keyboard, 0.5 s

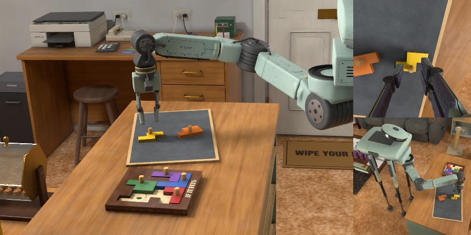R -127 667 1744, 0 100 0, -99 0 -15, 34. Base. Camera 757, -2 36 93, 100 6 0

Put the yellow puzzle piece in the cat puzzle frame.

> f13 w19 q5
